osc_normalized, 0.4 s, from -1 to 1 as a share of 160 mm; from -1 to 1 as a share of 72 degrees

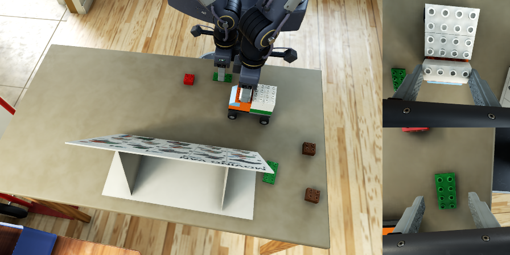R 316 32 47, 0 -1 -100, -99 -15 0, 62. L 414 128 110, 0 0 -100, 99 12 0, 62. Base. Camera 899 169 773, -42 -20 -88, -33 94 -5

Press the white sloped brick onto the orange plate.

[0.000, 0.000, 0.000, 0.000, 0.000, 0.000, -0.12, -0.006, 0.026, -0.011, 0.000, 0.000, 0.000, 0.06, 0.000, 0.000, 0.000]
